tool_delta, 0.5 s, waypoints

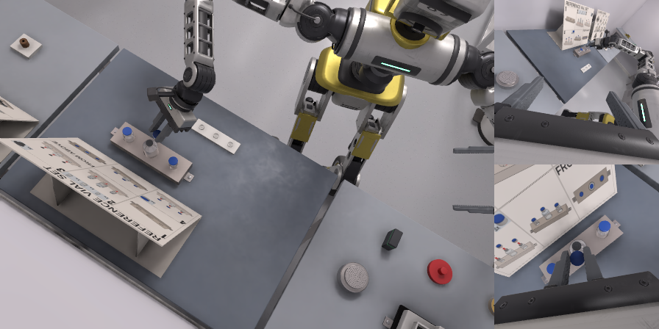R -122 971 463, -51 80 -32, -53 1 85, 24. L 543 748 285, -88 45 14, -4 -36 93, 110. Base. Camera 1088, 11 92 37, 99 -12 0

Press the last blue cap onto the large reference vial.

R514500525500500500490 L500500500 B500500500
